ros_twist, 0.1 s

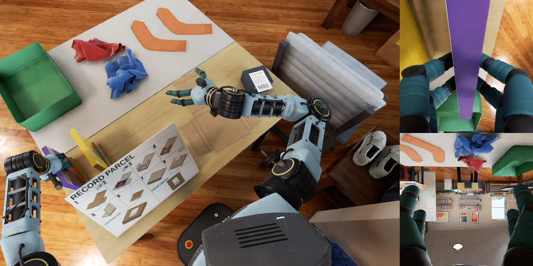R 516 -270 1139, 87 0 -50, 0 100 0, 112, tips 19 -66 131, 19 66 131, -19 66 131, -19 -66 131. L 677 240 962, 26 -3 -97, 8 100 0, 13, tips 19 14 130, 19 -15 131, -19 -15 131, -19 14 130. Base. Camera 166 17 1789, 27 -28 -92, -70 -71 1

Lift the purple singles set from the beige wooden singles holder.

right_twist: {linear: {x: 0.000, y: 0.000, z: 0.000}, angular: {x: 0.00, y: 0.00, z: 0.00}}
right_gripper: {position: 0.112}
right_thumb: {thumb_x: 0.000, thumb_y: 0.000, thumb_z: 0.000}
right_index: {index_x: 0.000, index_y: 0.000, index_z: 0.000}
right_middle: {middle_x: 0.000, middle_y: 0.000, middle_z: 0.000}
right_ring: {ring_x: 0.000, ring_y: 0.000, ring_z: 0.000}
left_twist: {linear: {x: -0.004, y: -0.009, z: 0.191}, angular: {x: 0.00, y: 0.00, z: 0.00}}
left_gripper: {position: 0.000}
left_thumb: {thumb_x: 0.000, thumb_y: 0.000, thumb_z: 0.000}
left_index: {index_x: 0.000, index_y: 0.000, index_z: 0.000}
left_middle: {middle_x: 0.000, middle_y: 0.000, middle_z: 0.000}
left_ring: {ring_x: 0.000, ring_y: 0.000, ring_z: 0.000}
cmd_vel: {linear: {x: 0.000, y: 0.000}, angular: {z: 0.00}}
